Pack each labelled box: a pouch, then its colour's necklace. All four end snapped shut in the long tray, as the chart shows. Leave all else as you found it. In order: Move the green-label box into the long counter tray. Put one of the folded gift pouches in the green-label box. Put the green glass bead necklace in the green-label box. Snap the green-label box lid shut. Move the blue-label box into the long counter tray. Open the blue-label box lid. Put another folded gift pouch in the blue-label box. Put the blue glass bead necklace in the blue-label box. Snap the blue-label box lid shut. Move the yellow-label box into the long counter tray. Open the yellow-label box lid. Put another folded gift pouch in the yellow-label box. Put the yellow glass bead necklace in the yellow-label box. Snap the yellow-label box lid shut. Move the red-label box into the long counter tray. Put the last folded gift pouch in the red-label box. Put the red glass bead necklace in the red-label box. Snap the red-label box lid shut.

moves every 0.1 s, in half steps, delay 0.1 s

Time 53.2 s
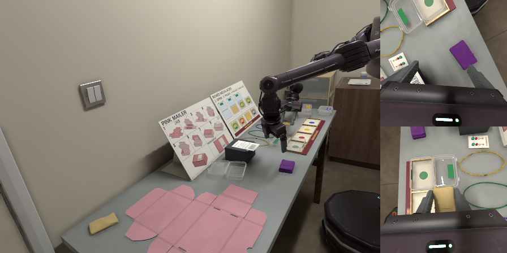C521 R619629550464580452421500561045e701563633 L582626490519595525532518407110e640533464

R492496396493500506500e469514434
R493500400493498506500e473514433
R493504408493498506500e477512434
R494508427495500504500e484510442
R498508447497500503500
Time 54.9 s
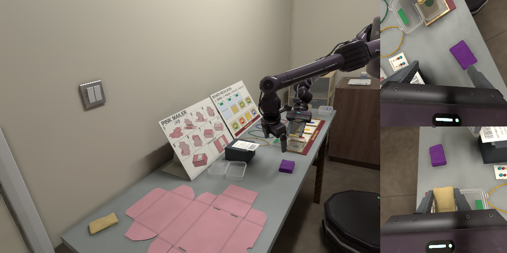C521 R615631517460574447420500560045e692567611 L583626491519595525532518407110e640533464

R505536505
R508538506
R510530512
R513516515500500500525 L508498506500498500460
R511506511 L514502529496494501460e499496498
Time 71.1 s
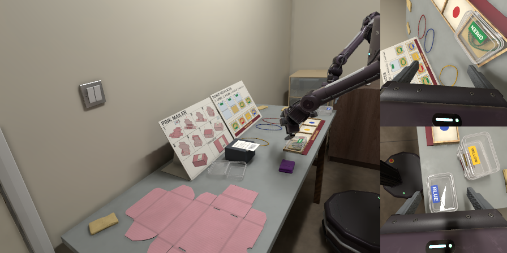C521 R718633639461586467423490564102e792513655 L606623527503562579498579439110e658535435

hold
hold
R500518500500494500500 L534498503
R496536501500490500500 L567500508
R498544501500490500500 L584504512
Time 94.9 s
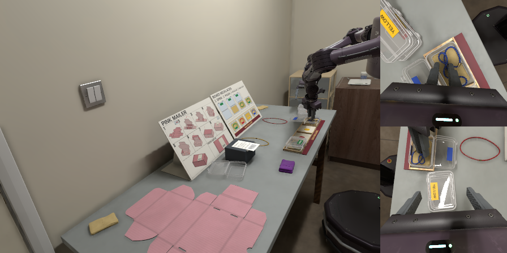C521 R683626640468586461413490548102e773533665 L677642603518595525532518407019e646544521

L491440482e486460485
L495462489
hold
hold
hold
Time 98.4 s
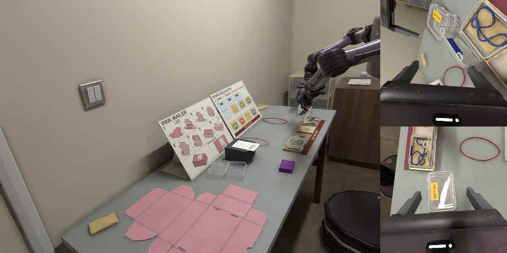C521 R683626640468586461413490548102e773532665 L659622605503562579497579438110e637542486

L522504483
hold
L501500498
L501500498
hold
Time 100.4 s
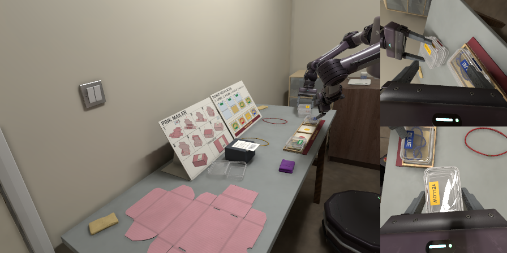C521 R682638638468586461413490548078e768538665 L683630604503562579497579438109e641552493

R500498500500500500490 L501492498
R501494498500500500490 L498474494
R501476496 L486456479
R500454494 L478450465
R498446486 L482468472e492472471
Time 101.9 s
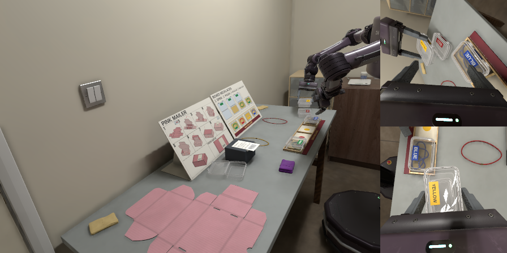C521 R681627636468586460413490548078e771534665 L680622599503562579497579438110e638545486

hold
hold
R491500469502502499500 L484500471500488494500
R480502437502504501500 L467502443501476489500
R472502414502506501500 L457504427503470487500e510502425
R469502405502506501500e457530504 L453506422502468485500e514496423
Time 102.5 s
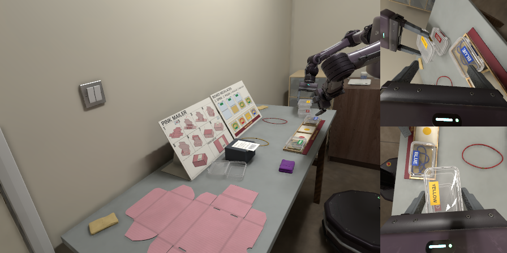C521 R678628630467586462414489549078e769536665 L676622594499562579506579438110e639546479

R469504403502506501500 L451506422502468485500e520496422
R465504406503506503500 L454506426502468485500e531506417
R467506403501508504500 L454506426502468485500e541510410
R468504401501508502500 L454508424500468485500e540500420
R468504401502506501500 L456518423501468487500e534494436
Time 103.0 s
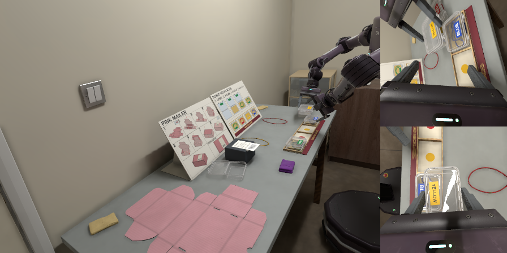C521 R669629604463586466417487555078e756546665 L662624573484561577535577446110e646546456

R467504405503506503500 L460528430503470487500e530496452
R469510413502506501500 L469536450501478489500e522506473
R474520422502506501500 L483538469500486494500e513514488
R483526447 L492524486e507514496
R491526469 L499506496500498500500
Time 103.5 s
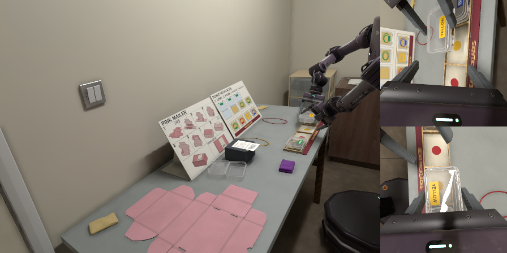C521 R660632579460587470421484559078e736560658 L652631558473563573555572457110e653547444

R500516485
R503504495 L504498501
hold
hold
hold
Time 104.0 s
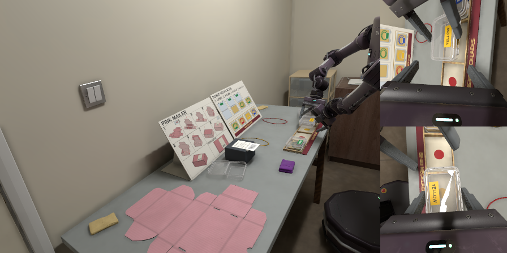C521 R659636574460587470421484559078e733564655 L652632557473563572555572458110e654548444

hold
R501498504 L502498501
R502498506 L503498503
L503500503
L502500501
hold
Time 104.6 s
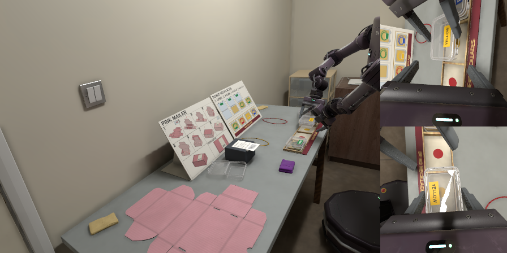C521 R658636575460587470421484560078e733563655 L652633558473563572555572458110e654548444

hold
R503512495486502494500 L509500518
R504524493472502489500 L518504536
R503524495474502491500 L523504544
R504518499482500495500 L520504540
R502512501 L508504527
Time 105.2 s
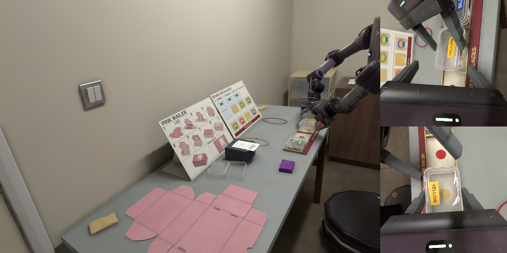C521 R659640574465584458421498562078e736565655 L655633564473563572555572458110e651552450

R503510503498500499500 L494502516
R502504508 L492500515
R503500512 L492500517
R506502507502500501500 L496498514
R508504498507498502500
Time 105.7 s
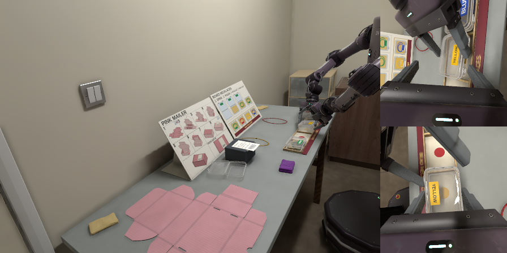C521 R658642576465582455422501562078e737565656 L655634570473564572556572458110e649554455

R509508493513498503500
R509512489516498504500 L498498499
R510514491516498504500 L499496498
R510516493513498503500 L499492498
hold
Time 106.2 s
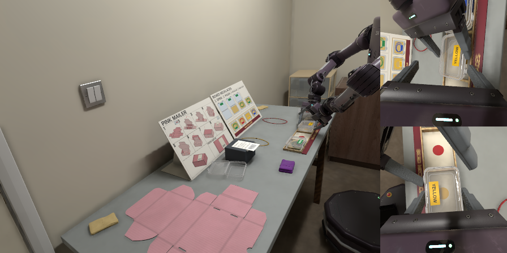C521 R659644576461585465423491563078e737566655 L655635570473564572556571457110e649554455

hold
hold
R502498499500500500500
hold
hold
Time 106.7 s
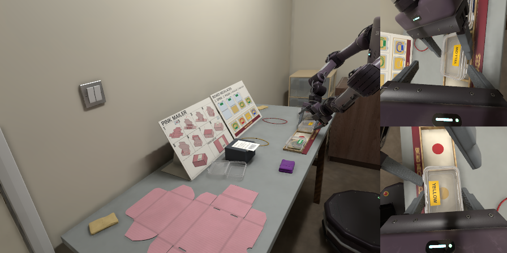C521 R659645576460585466423489563078e736566654 L655635570473564572556571457110e649554455

hold
R502498499500500500500
hold
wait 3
R502502499502500499524
hold
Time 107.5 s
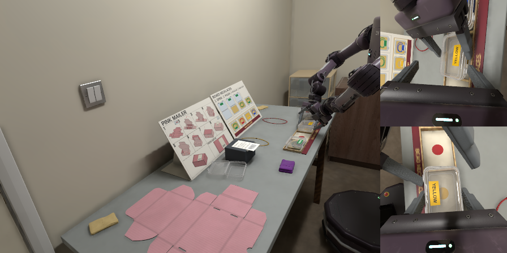C521 R658644576460585466423489563078e736566654 L655634570473564572555572458110e649554455

hold
hold
hold
hold
R514482504502498499500 L502496499
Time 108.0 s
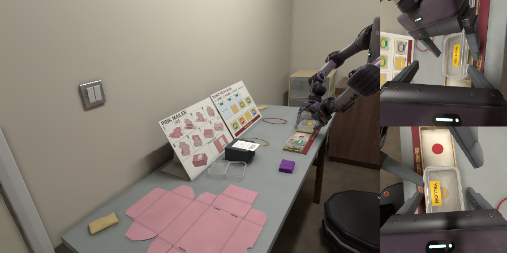C521 R658644576461585466423489563102e736566654 L655634570473563572555572458110e649554455

R534450517504496499500 L502488499
R544440529 L498476501
R539458535 L493464504
R534474538 L486458510
R532476539 L478454517
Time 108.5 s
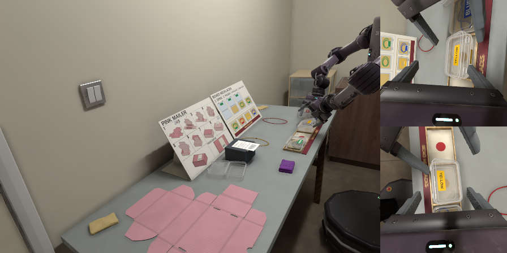C521 R666635582461586467422488561102e743559659 L654629570472563572555572458110e649552454

R519482553498502501476 L471456523
R496494576498508499500 L464460529
R483502594497510497500 L457466533e480478526
R478502600498510499500 L452474536
R478502600498512499500 L448486537
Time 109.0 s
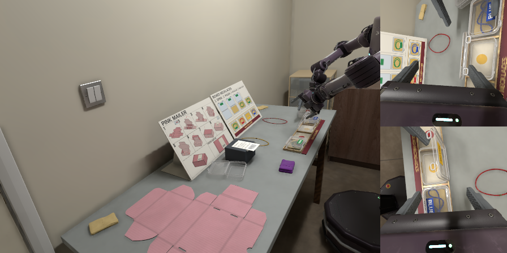C521 R668631599461586467425490565095e754550664 L645618577473563572555572458110e646546456

R478502600499512498500 L450500537
R478500600499512498500 L459508516495504497500
R478500600498512499500 L473510477486512494500
R480500599498512499500 L481510447479518491500
R480502599499512498500e486494502 L484512436476520490500e498462486
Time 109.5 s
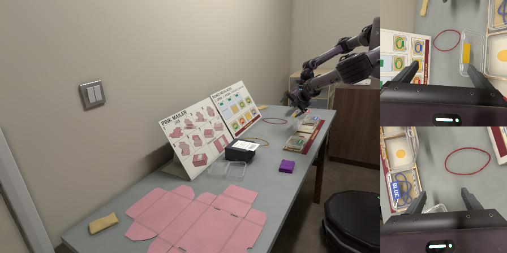C521 R661632628459586470432493573078e759545665 L633618583477568570555568452110e643543462

R479502597499512496500 L484512436476520490500e497464490
R478502598498510499500 L483514438474520491500e496470499
R478502600498512499500 L483514440474520489500e495474504
R478500600499512498500 L483512440474520489500e493476512
R479500597499512498500 L484510436474520491500e492476515
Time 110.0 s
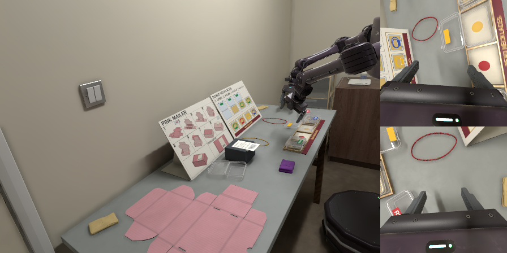C521 R656633653458586472439496579078e755545665 L628622568494582557550552430110e642535459

R478500598498512499500 L484510436476520490500
R479504595498512499500 L482510436476520488500
R480512591499510498500 L481508439476520488500
R485522573499508498500 L483504440479518491500
R491530548499506498500 L485502446484512494500
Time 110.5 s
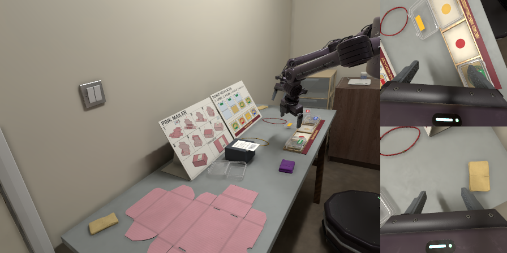C521 R649635683456586474449500586078e740548664 L622625549514593533537526411110e640529463

R497524526501504498500 L489500461491506496500
R500508508 L497500480
hold
hold
hold
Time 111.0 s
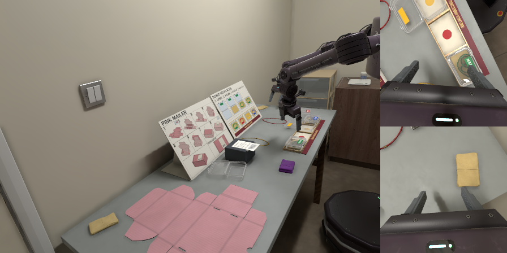C521 R648640690457587475451501587078e730550660 L620626541519595525533518407110e640527464

hold
hold
R502498491
L501500496
R505496495
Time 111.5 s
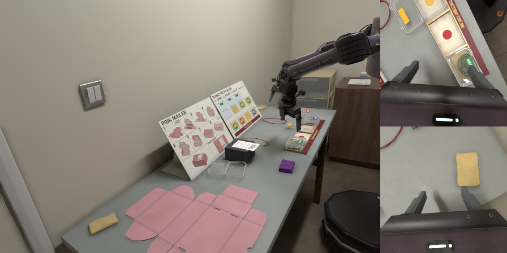C521 R648640690457587476452500587078e730550660 L620626541519595525533518407110e640527464

hold
hold
hold
B504498500
B513495500
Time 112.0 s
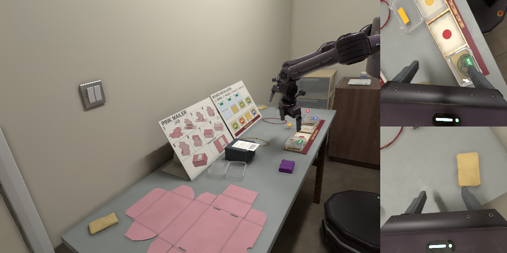C521 R648640690457587476452500588078e731550661 L620626541519595525533518407110e640527464

L500500500500502500500 B524491500
R496504501 B532487500
R494504502500500500500 B534486500
B531488500
B523491500
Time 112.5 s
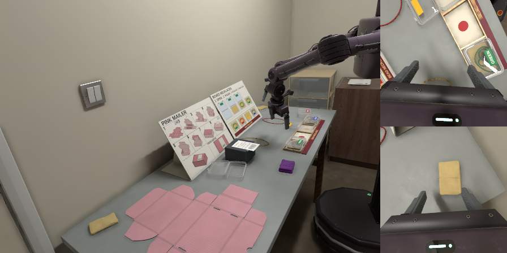C521 R635641701457587476452501587078e720550670 L607626553519595524532517407110e630527474

B511495500
hold
hold
L501498498
hold
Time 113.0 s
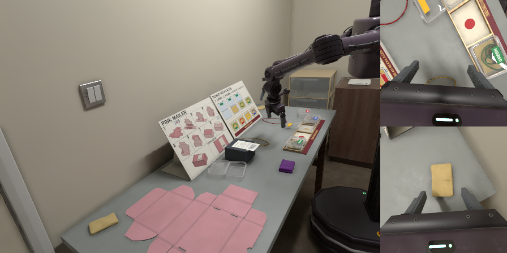C521 R634639704456587476452500588078e718550675 L606625555519595525532518407110e625527478

hold
hold
R505496496
hold
hold
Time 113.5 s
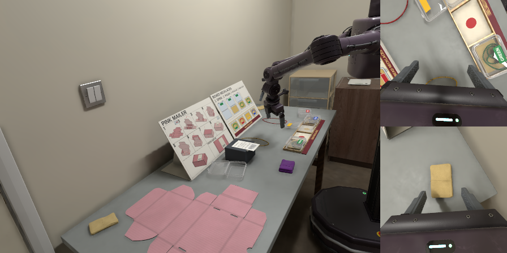C521 R633640704457587476452500588078e717550675 L605626556519595524532518407110e625527478

R499520490500504500500
R498542484500508500500
R499544488
R500532494501502502500
R503518495
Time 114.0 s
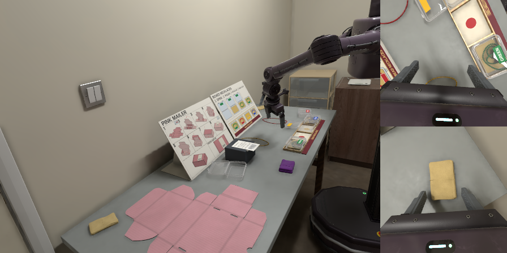C521 R632647702456587477455500589078e716553673 L605626555519595525532518407110e625527478

hold
hold
R503496497500500500465
hold
hold
hold
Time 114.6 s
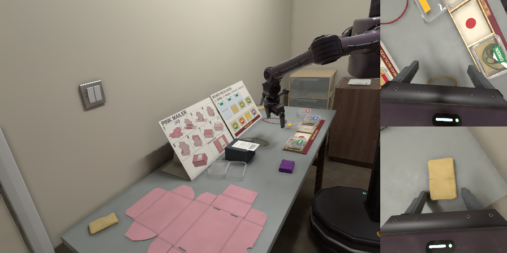C521 R633650702455586477455500589078e715555672 L605626555519595525532518407110e625527478

hold
hold
R503492495
R503468495
R504442493
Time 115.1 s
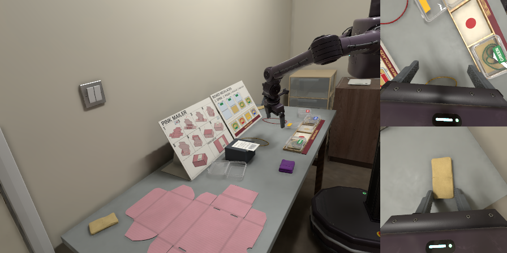C521 R633650702455586477455500589047e715555673 L605626555519595525532518407110e625527478

R509424474503496497500
R515422450505492495497
R521436428505490495500
R525458410503488495500
R526478401503488495500
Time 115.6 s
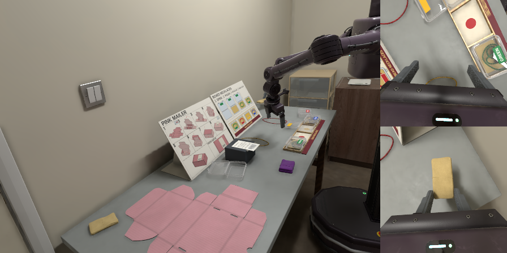C521 R635632693459589478451499587046e729547678 L605626555519595525532518407110e625527478

R526492399503488495500
R525498397503490495500
R527500397503490495500e509496502
R529498396505488495500
R528498399505488495500
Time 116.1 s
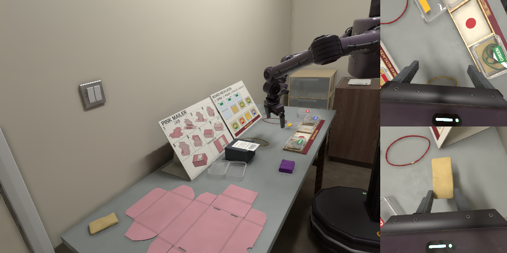C521 R642630666466591478442498582045e738545680 L605626555519595525532518407110e625527479

R528500399505488495500
R528500399503490495500
R528498399503490495500
R530498398505488495500
R528498399505488495500
